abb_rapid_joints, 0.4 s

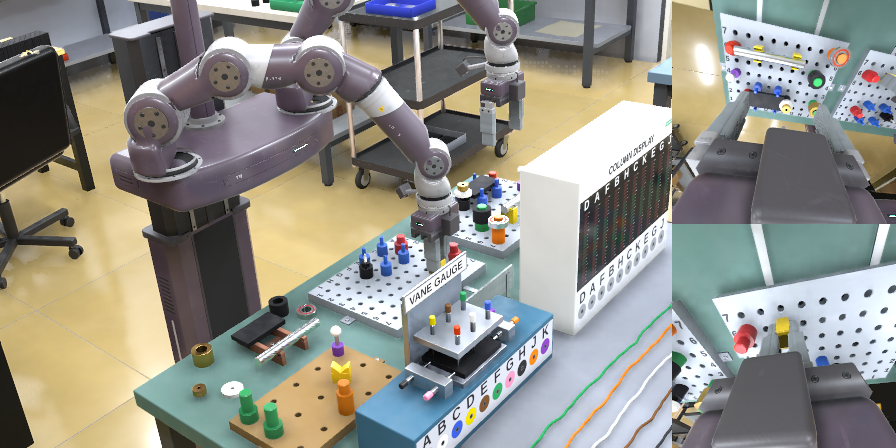R joints -41 63 18 62 0 37 41, 433 137 44, 0 0 -100, 1 -100 0, 16. L joints 34 31 12 98 0 39 -34, 403 423 216, 0 0 -100, 0 -100 0, 94. Torso joints 828. Base. Camera 1320 -1019 892, -63 63 -46, 74 67 -10
T_ROB_R: MoveAbsJ [-41.2,63.1,17.6,62.5,-0.2,36.5,40.7], vmax, fine, tool0;
T_ROB_R: g_MoveTo 16.1;
T_ROB_L: MoveAbsJ [34.3,31.5,11.6,97.9,0.0,39.0,-34.3], vmax, fine, tool0;
T_ROB_L: g_MoveTo 94.0;
Set_torso [827.8];
Set_base [0.0,0.0,0.0];

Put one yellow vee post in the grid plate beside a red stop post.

T_ROB_R: MoveAbsJ [-41.1,62.6,18.1,63.1,0.3,35.6,39.7], vmax, fine, tool0;
T_ROB_R: g_MoveTo 31.1;
T_ROB_L: MoveAbsJ [34.3,31.3,11.6,98.0,0.0,39.0,-34.3], vmax, fine, tool0;
Set_base [0.0,0.1,0.0];
